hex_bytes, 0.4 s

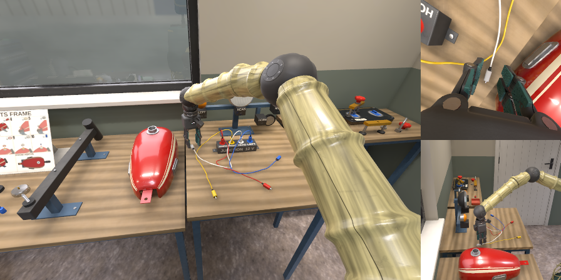R -88 539 759, 1 100 -6, -92 -1 -39, 40. Camera 593, 0 57 82, 100 0 0

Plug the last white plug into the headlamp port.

7CD7EA9797FE8C8804C8E
